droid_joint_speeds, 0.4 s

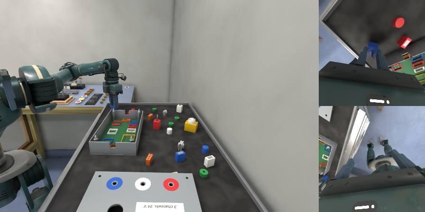R joints 127 7 -81 96 -52 97 -85, 284 52 1300, 0 0 -100, 0 -100 0, 110. L joints 90 146 -74 130 -80 102 -106, 81 513 1133, 0 1 -100, 100 -2 0, 26. Torso joints 494. Base. Camera 799 80 1457, -63 69 -37, 73 68 3

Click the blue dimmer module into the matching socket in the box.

[0.00, 0.00, 0.00, -0.01, 0.00, 0.01, -0.01, 0.00, -0.15, -0.32, 0.65, 0.00, 0.47, 0.25, 0.18, 0.88, -0.003, 0.000, 0.000, 0.000]
